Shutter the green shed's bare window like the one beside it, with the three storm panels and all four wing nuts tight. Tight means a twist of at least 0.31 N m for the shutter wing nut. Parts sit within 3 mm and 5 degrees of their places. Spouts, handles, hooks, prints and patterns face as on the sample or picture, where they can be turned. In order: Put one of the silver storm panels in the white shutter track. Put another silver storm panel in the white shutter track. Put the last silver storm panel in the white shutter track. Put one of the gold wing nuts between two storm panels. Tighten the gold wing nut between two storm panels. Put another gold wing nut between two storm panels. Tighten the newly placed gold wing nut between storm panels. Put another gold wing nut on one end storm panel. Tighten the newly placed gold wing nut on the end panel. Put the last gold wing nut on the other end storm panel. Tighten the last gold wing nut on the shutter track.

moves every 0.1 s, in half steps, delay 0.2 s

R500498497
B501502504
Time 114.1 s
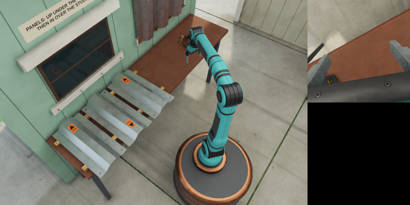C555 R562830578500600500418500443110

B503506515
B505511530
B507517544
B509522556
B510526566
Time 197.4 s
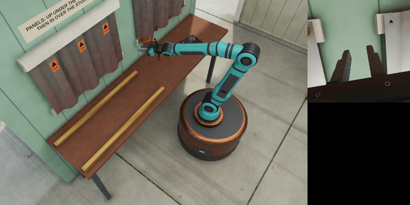C555 R465822601413529540462510408030

R666548620481546464500
R668558613477546462500
R671562607474546462500
R674558601468548461500
R678550596464548462500
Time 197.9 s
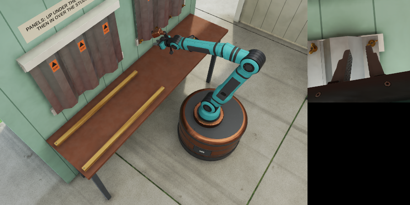C555 R495830624436551558439512422027

R681540591459548463500
R684528581456548465500
R688518573452546466497
R689510565446546471497
R691502557440544473500
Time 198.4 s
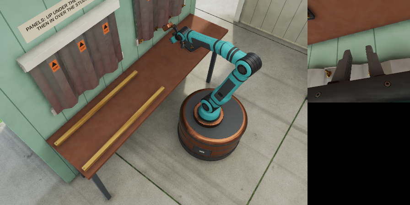C555 R528839642468576557421512440027

R689498551433542478500
R680504549430540483500
R647534559430534487500
R603568567437526493500
R547598565455516494500
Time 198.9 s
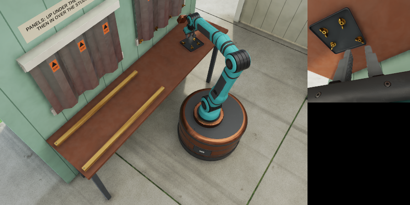C555 R563841653495596528408506460024

R501608557475508496500
R479594538
R475568524
R484540512
hold
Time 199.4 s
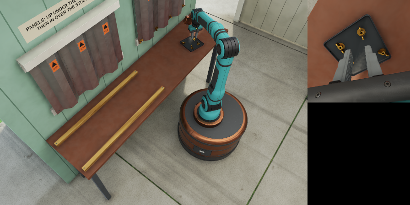C555 R574857664500600500404500470024

hold
hold
R500498500
hold
hold
hold
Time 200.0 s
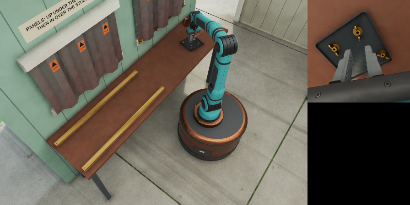C555 R571862666500600500404500471024

hold
R500498500
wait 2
R502516499500496500500
R500536497500492500500
R499556496500488500500
R499568496500488500500
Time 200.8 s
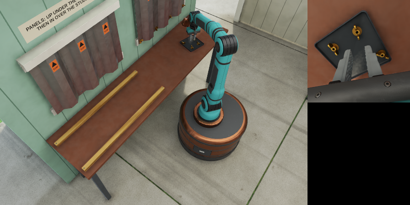C555 R571864666500600500405500469024

R499566496501490502500
R500558497501492502500
R500548497
R502538499
R502526499
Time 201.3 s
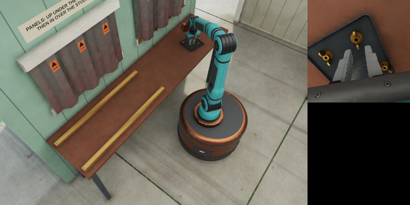C555 R571875666500600500407500463024

hold
hold
hold
R502498499500500500476
hold
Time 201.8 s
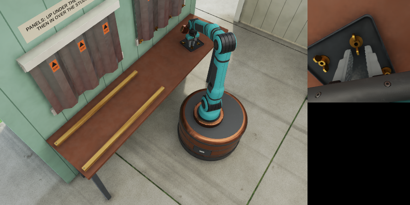C555 R571879666500600500407500463024

hold
hold
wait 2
R500484500
R502468499
R505434496
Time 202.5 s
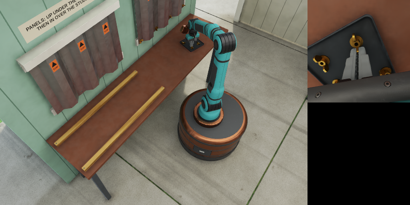C555 R571879666500600500407500463002

R508404491501498502500
R492380476509490506500
R463372465521478512500
R416392455533464520500
R371416452539454525500
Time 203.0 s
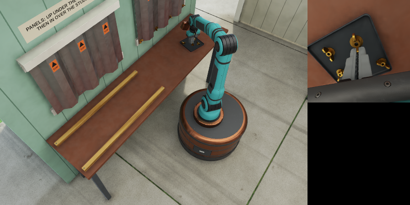C555 R571867665499600501408499462002

R341440452543448530500
R324454450544446532500
R319460443543448533500
R319460436541450534500
R323460428541452534500
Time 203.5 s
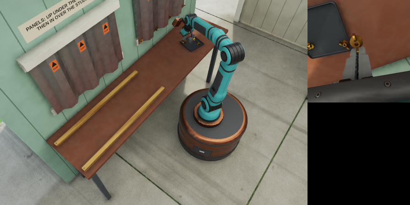C555 R548851657482596522422500437002

R325456421542454536500
R332452414542456536500
R336448406542458536500
R344444400542460536500
R350440390542462536500
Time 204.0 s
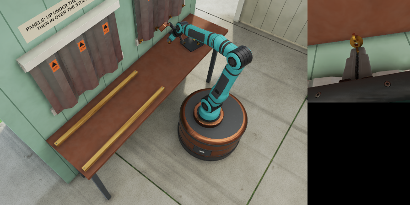C555 R514844644454581537445506417002

R358434384543466537500
R364428380543468537500
R372424376545472536500
R376418373544476535500
R381416369544480535500
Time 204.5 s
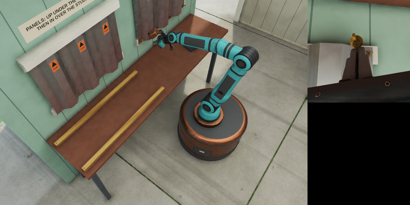C555 R485832624428556542463521409002

R383416365543484533500
R382424361543490530500
R383432355540494527500
R388450352540500523500
R394466350538502517500
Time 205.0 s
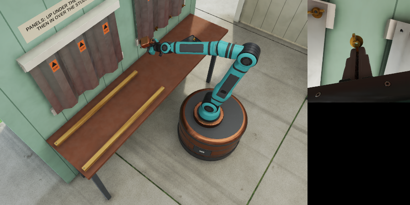C555 R462817601414526544468540414002

R403484345537506512500
R408498341535510506500
R414514339533514500500
R420528340532516496500
R425542341530516490500
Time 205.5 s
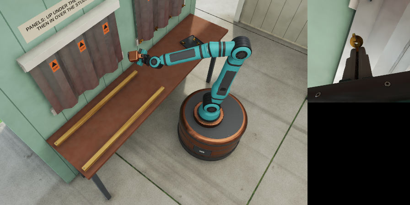C555 R441811572413505549462556427002

R428552344529516488500
R424564349526514485500
R414570362524512485500
R396572396518510487500
R383566438512506489500
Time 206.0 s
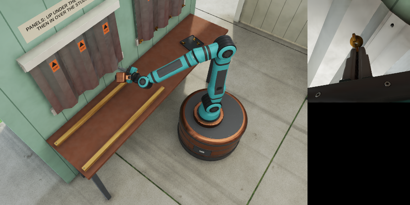C555 R426819543419499559459572444002

R382546494
R392522536
R417504553
R442496549
R468496531
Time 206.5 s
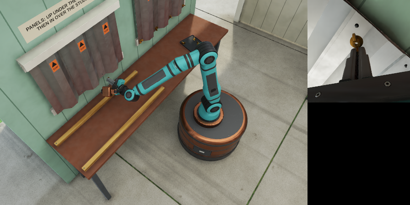C555 R405830532422500563462579452002

R486496515
hold
hold
hold
hold
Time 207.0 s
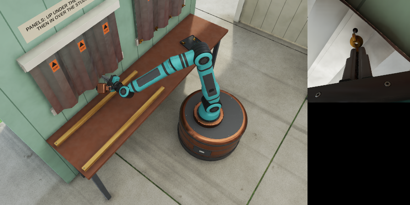C555 R397830538422500562462579452002

R501498502
R500500507
R500502510
R500504513
R500504513501500502500
R500504513
R500502513
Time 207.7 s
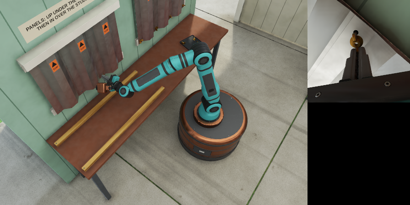C555 R397831539422500562462579452002

R500502513
R497500512
R494500512500498500500
R493498510
R490498510
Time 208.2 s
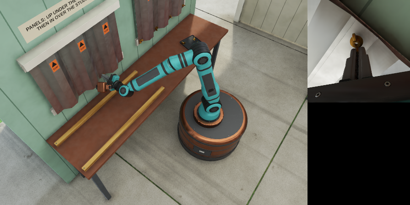C555 R396832542422499562461579452002

R490496510
R490496510
R493496508
hold
hold
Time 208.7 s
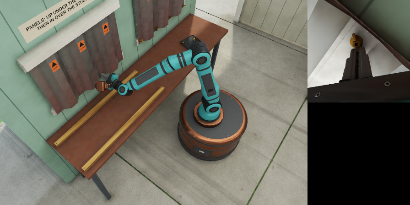C555 R394832544421500562462579452002

R501494504474500522500
R505490506445500544500
R509488508421500562500
R508490511415500567540
R507492510436500551540
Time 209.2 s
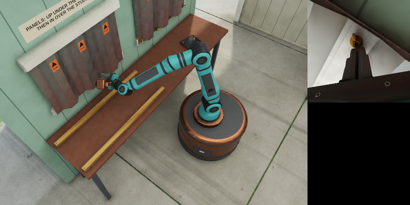C555 R394832544421500562453566441002

R505494506461500532540
hold
hold
hold
R504500499505500496500
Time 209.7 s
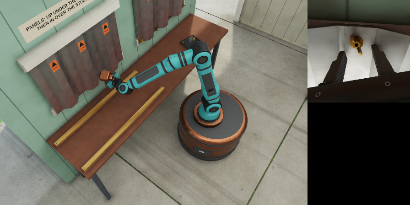C555 R395831546421499562441528425046

R508518504538500471500
R512536509574500442500
R515550516606500418500
R518554521619500405500
R524550525625502403500
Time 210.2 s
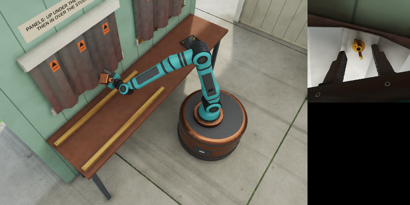C555 R396834547421499562447552433046

R524546525622502406500
R512542509590502430500
R492538486553500457500
R475524464
R464506449
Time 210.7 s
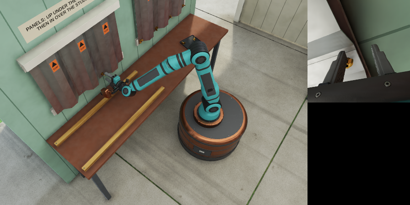C555 R399844550421500562497600497047

R465482454
R474460462
R494448489
R512446513
R529460536
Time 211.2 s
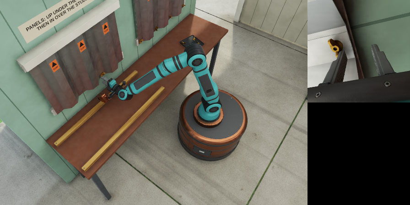C555 R393843543422500562500600500046

R541478547
R541508547
R533528537
R514546515
R494550492
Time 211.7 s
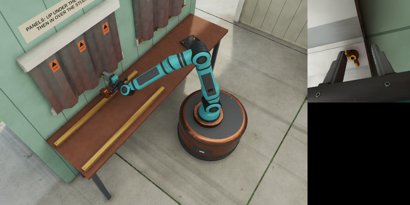C555 R398839549421500561500600500046

R477540470
R465522454
R463492451
R470468457
R486448478
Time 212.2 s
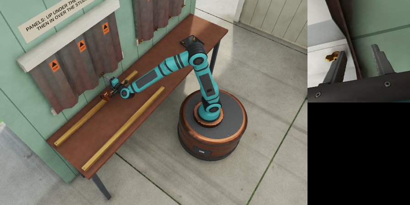C555 R395846546422500562500600500046

R507444502
R523454528
R535470543
R539498548
R537520545
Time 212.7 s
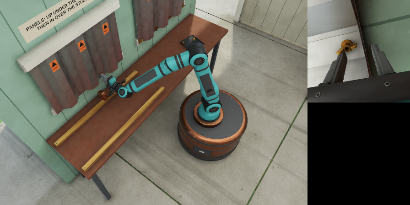C555 R395838546421500562500600500046

R521540524
R504550502
R484544475
R470532457
R463504451
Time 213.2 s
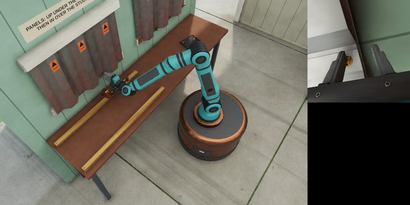C555 R398843551421500562499600500047

R465480454
R480454470
R498444491
R518448517
R533460537
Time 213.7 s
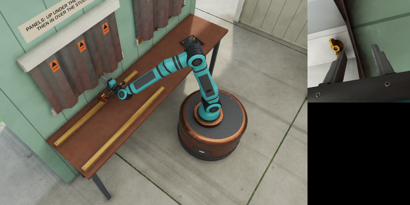C555 R392843543422500562500600500046

R541486547
R540512550
R528534534
R511548514
R489546486
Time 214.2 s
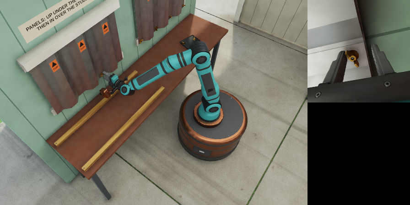C555 R398839550421500561500600500046

R473538465
R464516452
R464490449
R474464462
R488448481
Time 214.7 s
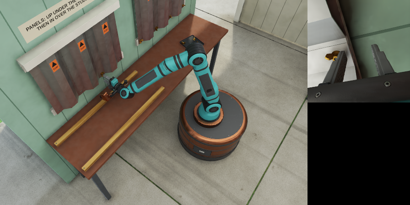C555 R395846547421500562500600500046

R509446508
R526454531
R539476545
R544492552
R533492537
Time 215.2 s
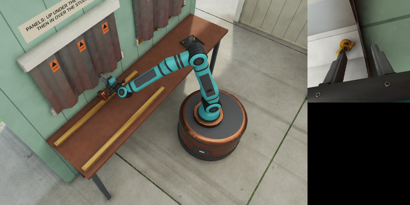C555 R393839545421501561500600500046

R511484514
R489478488
R480476477
R484482479
hold
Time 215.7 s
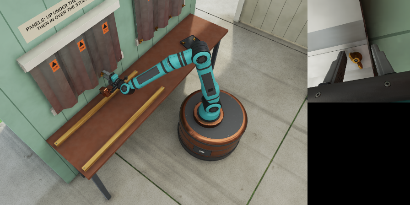C555 R396837550421500562500600500046

hold
hold
hold
R503496500500500500486
R503494500500500500460
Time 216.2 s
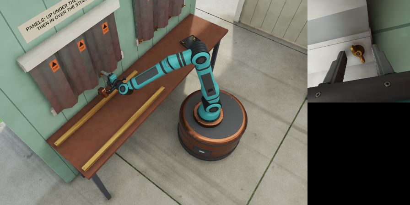C555 R395835548421500562500600500046

R503494500500500500467
hold
hold
R503496500494500505500
R503496500465500527500
R503496500431500555500
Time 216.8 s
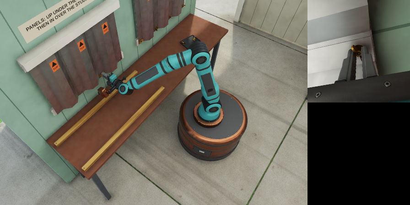C555 R395835548421500562500600500012

R503496500402500576500
R503496500391500585500
R503496500389500586500
R503496500393500584500
R503496500399500579500
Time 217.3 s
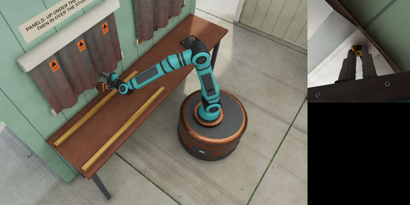C555 R395835548421500562460576449012

R503496500405500574500
R503496500414502565500
R503496500427502555500
R503496500447502540500
hold
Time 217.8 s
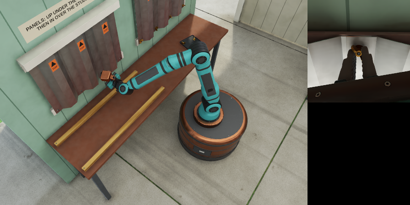C555 R395835548421500561440518422012

R503496500479500516500
hold
hold
hold
R503496500454500535500
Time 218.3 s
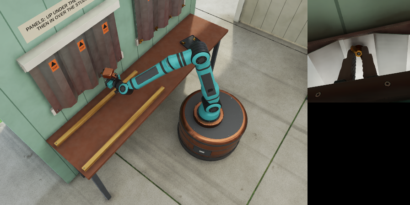C555 R395835548421500561439502421013

R503496500427502555500
R503496500425502559500
hold
hold
R503496500471500522500
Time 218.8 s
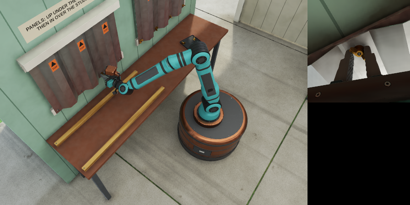C555 R395835548421500562440474424021

hold
hold
R503496500476500518514
hold
hold
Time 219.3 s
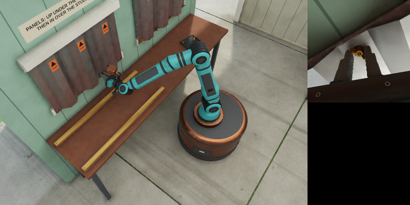C555 R395835548421501562441470425023

hold
hold
hold
R513496490
R529496478
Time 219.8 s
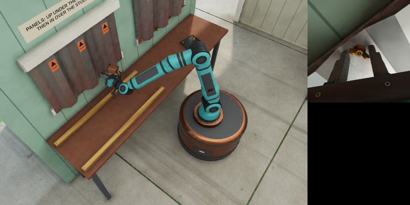C555 R395835548421501562444459428035

R557498457
R581496439
R606480435500500503500
R621458451
R622430498499498506500
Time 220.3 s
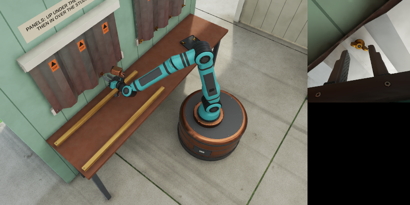C555 R403835542421500562444458429035

R611408551501494504497
R596400598501492502500
R585404626502490499500
R580416643504488495500
R579426651505486494500
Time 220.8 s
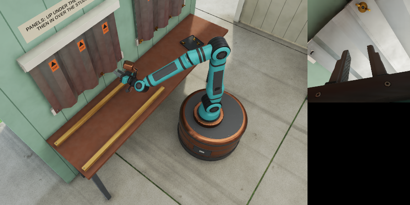C555 R424821546420498559447457427032

R582440656508486487500
R586452658508488484500
R594468657508488477500
R600484655508490471497
R607500652507492467500
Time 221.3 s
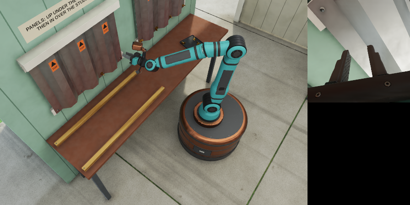C555 R440808578414503551451464420032

R615514649507494462500
R623532643504496459500
R625544636502496456500
R618552619499500458500
R606554603495500461500
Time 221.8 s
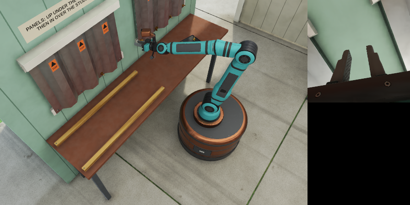C555 R459810603414520547449478417029

R598558594495502464500
R606562598493504460500
R622566608490506457497
R638562616487508452500
R649558618485508451500
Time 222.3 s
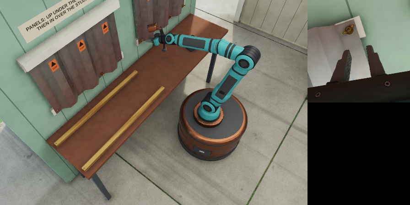C555 R479821622422542546445489417029

R658550614483510450500
R665542609481512452500
R670536602478514454500
R675530596476516455500
R681524587476518458500
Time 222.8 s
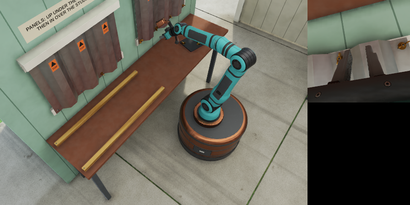C555 R507831644442568544439499421026

R685518579474518459500
R687516569473518460500
R690514562470520460497
R693512553467520463497
R693512547465522464500
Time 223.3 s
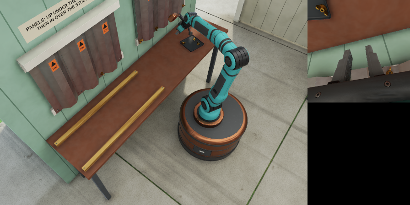C555 R541836659466587535431503427025

R694516541462522466500
R690524539460522467500
R664550544458520471500
R627580552460518477500
R565604553471512484500
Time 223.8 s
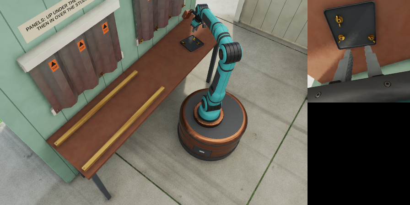C555 R577840668490598515423502437023

R513612550
R481596537
R472572526
R480542513
hold
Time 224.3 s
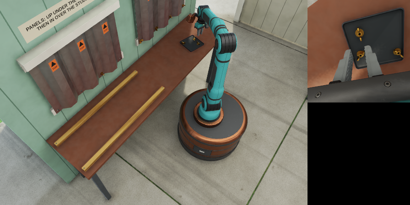C555 R586859677499600500419499442023

hold
hold
R500500500
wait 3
R502516499
R502534499502498499500
